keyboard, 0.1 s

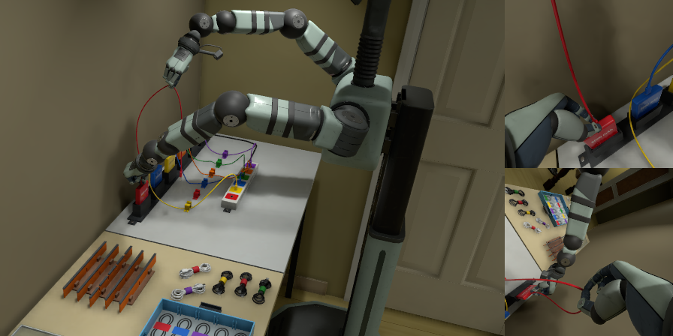R -187 521 1460, -33 94 9, -25 0 -97, 0, tips 15 33 90, 16 44 91, 6 38 52, -8 36 47. L -269 826 1429, 19 89 41, 97 -9 -24, 0, tips 14 -34 105, 14 -46 105, 6 -38 53, -8 -36 47. Base. Camera 945, 4 46 89, 100 -10 0

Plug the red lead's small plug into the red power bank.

L> f1
